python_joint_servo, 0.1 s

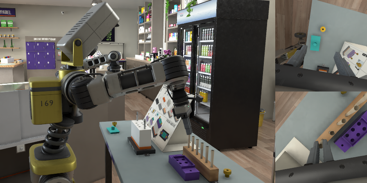R joints 109 29 -117 96 -91 76 -72, 505 -166 123, 21 -20 -96, -69 -72 0, 10. L joints 100 82 -80 114 100 -107 -66, 350 378 222, 0 0 -100, 99 -16 0, 72. Torso joints 424. Base. Camera -147 -1109 479, 39 91 -16, 92 -40 1
right.servo_j([1.911, 0.510, -2.047, 1.669, -1.588, 1.333, -1.252])
right.gripper.move(0.010)
left.servo_j([1.745, 1.426, -1.398, 1.986, 1.739, -1.873, -1.147])
left.gripper.move(0.072)
torso.move(0.424)
base.move(0.000, 0.000, 0.000)

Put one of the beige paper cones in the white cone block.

right.servo_j([1.996, 0.518, -2.019, 1.677, -1.513, 1.392, -1.295])
